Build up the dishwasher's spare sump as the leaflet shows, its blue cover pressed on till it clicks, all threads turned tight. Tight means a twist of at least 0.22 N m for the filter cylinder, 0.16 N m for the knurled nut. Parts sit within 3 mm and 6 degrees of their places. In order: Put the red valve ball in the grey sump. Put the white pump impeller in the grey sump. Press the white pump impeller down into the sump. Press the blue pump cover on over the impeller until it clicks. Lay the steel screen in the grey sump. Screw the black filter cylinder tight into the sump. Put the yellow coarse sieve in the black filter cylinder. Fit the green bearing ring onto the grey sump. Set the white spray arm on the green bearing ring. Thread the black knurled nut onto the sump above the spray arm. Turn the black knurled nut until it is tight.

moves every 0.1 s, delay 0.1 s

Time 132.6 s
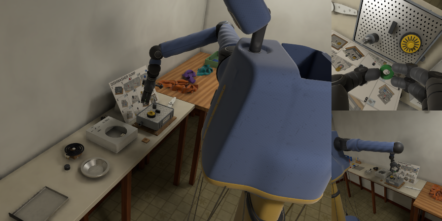C531 R488737673486597518487516402020t500476659i515519660m485519660e598614677

R530500529488503490500
R522503521493502494500
R514504512496502497500
hold
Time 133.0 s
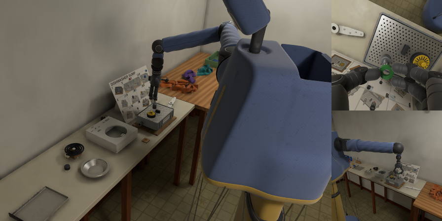C531 R500739685498600502484501401020t500476659i515519660m485519660e603614676

R501499499500500499500
R500498499
hold
R501500499501500499500
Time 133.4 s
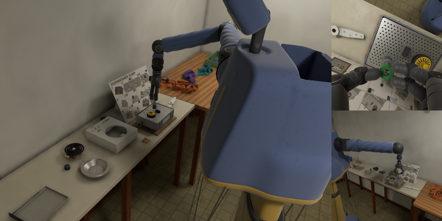C531 R501739685500600501484501401020t500476659i515519660m485519660e602614676

R501505497503500499500
R500509497503500499500
R500510498
R501511499
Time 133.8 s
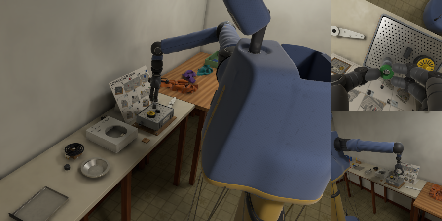C531 R501743685501600504484504401020t500476659i515519660m485519660e600614676

R501512499
R501511498
R501510498
R501508499
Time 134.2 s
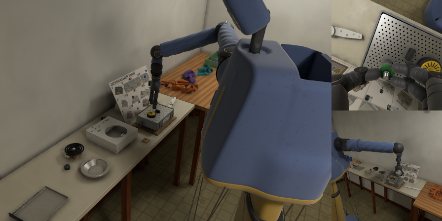C531 R501748685501600504484504401021t500476659i515519660m485519660e598615677

hold
hold
hold
Rt500502499i500499499m500498499
Rt500501500i500499500m500499500
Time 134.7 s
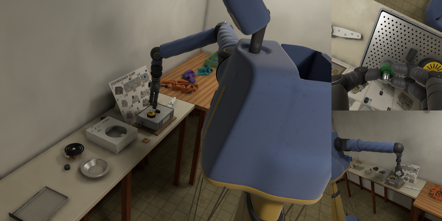C531 R501750685501600504484504401021t500476659i515519660m485519660e597615677

Rt500499500i500501500m500501500
Rt500498500i500502500m500502500
Rt500496500i500504500m500504500
Rt500492500i500510500m500509500
Rt500495500
Ri500506500
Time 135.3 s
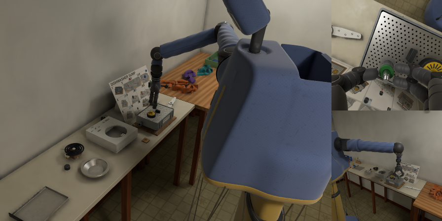C531 R501750685501600504484504401032t500471659i515525660m485525660e597615677

hold
hold
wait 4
R501488498t500496500i500504500m500504500
R502478499
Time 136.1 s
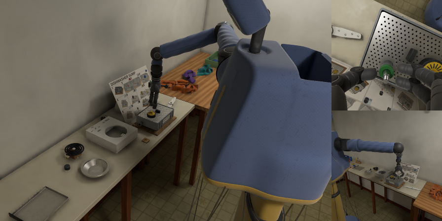C531 R501750685501600504484504401037t500469659i515529660m485529660e597615677

R510474502501496501500t500497500
R519477506503491501500
R533490512509483502500
R542503517514476503500
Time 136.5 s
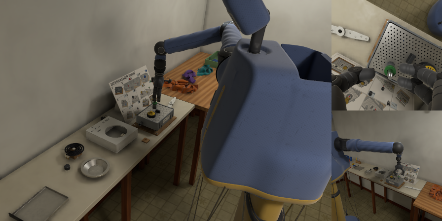C531 R506740687499600507493507400044t500466659i515533660m485533660e606613676

R546510522517473502500e550490489
R544511528517471500500e546491488
R537513536514470496500e531492491
R530514543510470492500
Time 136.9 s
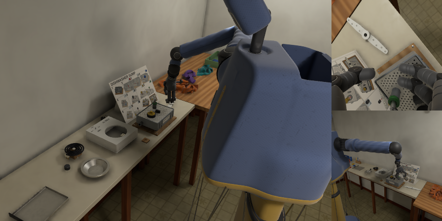C531 R525745699491596528534529411045t500466659i515533660m485533660e626609671

R517513549503471490500
R506512553496471489500
R499513552490472489500e464509511
R498516547486473489500e453517513
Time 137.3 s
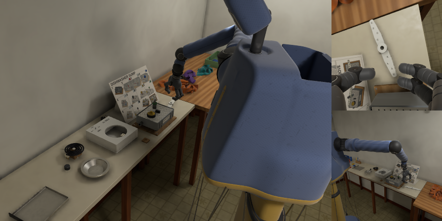C531 R531752720493597524573521435045t500466659i515533660m485533660e626606671

R499522536486474492500
R502528523488477494500
R504527512493483496500
R503522504497489498500
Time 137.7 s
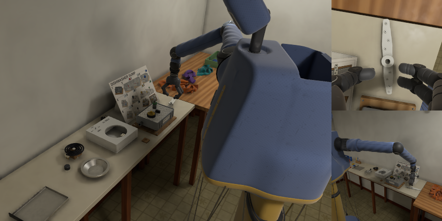C531 R531763735499600502593502463045t500466659i515533660m485533660e607613675

R503511500499495499500
R502502499
hold
hold
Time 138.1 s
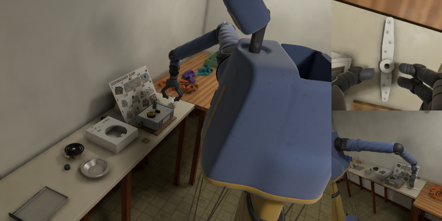C531 R532768735500600500595500470045t500466659i515533660m485533660e600615676

R500506499
R500513499500499500500
R500518499
R501518499
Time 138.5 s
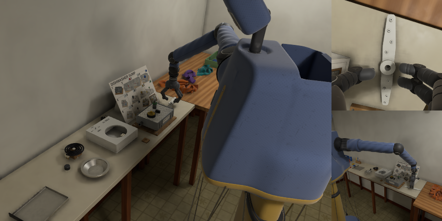C531 R532771735500600500595500470045t500466659i515533660m485533660e597616677

R501515498501500501500
R502510499
R502505499
hold
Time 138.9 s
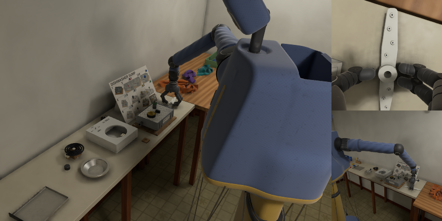C531 R532779735500600500596500470045t500466659i515533660m485533660e594619677

hold
hold
Rt500503500i500495500m500495500
hold
Rt500504500i500495500m500495500
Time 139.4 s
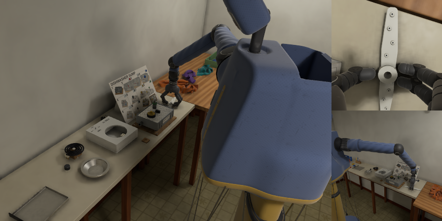C531 R532779735500600500596500470043t500466659i515532660m485532660e593619677

Rt500505500i500495500m500495500
Ri500495500m500495500
Rt500504500i500495500m500495500
Rt500499500i500499500m500499500
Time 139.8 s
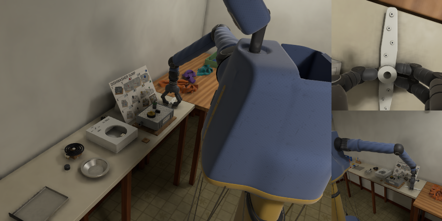C531 R532779735500600500596501470032t500471659i515526661m485525661e593619677

Rt500503498i500497498m500497498
Rt500508495i500493496m500493496
Rt500512494i500490495m500491495
Ri500491496
Rt500511496i500490496m500490496
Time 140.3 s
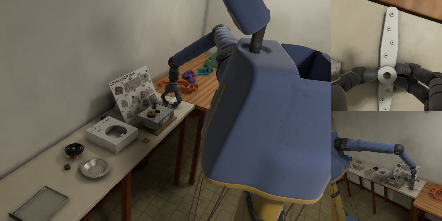C531 R532779735500600500596500470029t500472657i515524660m485524659e593619677

hold
hold
hold
R501488498
R500477497
